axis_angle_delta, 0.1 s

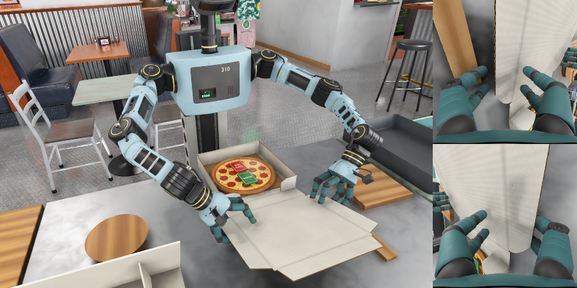R 626 -122 52, 17 63 -76, 15 -77 -62, 58, tips 18 -37 131, 19 37 131, -19 37 131, -19 -37 131. L 624 157 44, 18 -64 -74, -13 -77 63, 57, tips 19 37 131, 19 -36 131, -19 -36 131, -19 36 131. Base. Camera 1126 -334 622, -83 26 -50, 33 94 -5

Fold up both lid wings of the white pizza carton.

right position: 0.1 -0.1 -0.1; rotation: -0.93 0.35 -0.06 0.4; gripper: 4.4; thumb: 0.0 0.7 -0.1; index: 0.0 -1.1 -0.1; middle: 0.0 -1.2 -0.2; ring: 0.0 1.1 -0.2
left position: 0.0 -1.7 0.0; gripper: 4.7; thumb: 0.0 -0.4 0.0; index: 0.0 0.5 0.0; middle: 0.0 0.5 0.0; ring: 0.0 -0.5 0.0
base: 0.0 0.0 0.0
